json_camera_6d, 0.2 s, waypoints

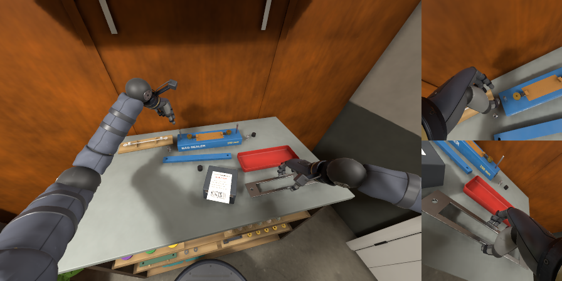R 304 158 559, 1 74 68, -22 -66 72, 52, tips 16 12 124, 24 79 125, 6 79 125, -10 42 56, -22 42 51. L -172 -99 644, 29 67 69, 20 66 -72, 15, tips 15 -26 124, 15 -68 126, 6 -44 74, -10 -40 66, -22 -39 60. Base. Head 0 43. Camera 546, 0 -73 -68
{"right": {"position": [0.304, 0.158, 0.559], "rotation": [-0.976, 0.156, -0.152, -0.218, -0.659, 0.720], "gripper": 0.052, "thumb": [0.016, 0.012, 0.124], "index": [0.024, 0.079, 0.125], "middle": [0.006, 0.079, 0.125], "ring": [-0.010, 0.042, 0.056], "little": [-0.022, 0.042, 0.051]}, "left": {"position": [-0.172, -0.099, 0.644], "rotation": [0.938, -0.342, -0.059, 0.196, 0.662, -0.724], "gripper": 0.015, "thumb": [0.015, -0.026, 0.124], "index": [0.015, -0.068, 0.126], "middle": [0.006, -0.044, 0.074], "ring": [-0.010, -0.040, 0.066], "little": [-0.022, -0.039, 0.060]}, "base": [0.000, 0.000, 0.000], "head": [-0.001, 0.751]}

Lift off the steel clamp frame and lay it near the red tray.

{"right": {"position": [0.307, 0.179, 0.574], "rotation": [-0.976, 0.156, -0.151, -0.217, -0.658, 0.721], "gripper": 0.037, "thumb": [0.017, 0.044, 0.117], "index": [0.023, 0.062, 0.122], "middle": [0.006, 0.064, 0.120], "ring": [-0.011, 0.042, 0.057], "little": [-0.021, 0.042, 0.051]}, "left": {"position": [-0.173, -0.099, 0.644], "rotation": [0.938, -0.342, -0.059, 0.196, 0.662, -0.724], "gripper": 0.015, "thumb": [0.015, -0.025, 0.124], "index": [0.015, -0.068, 0.125], "middle": [0.006, -0.044, 0.075], "ring": [-0.010, -0.040, 0.067], "little": [-0.021, -0.039, 0.060]}, "base": [0.000, 0.000, 0.000], "head": [0.001, 0.751]}
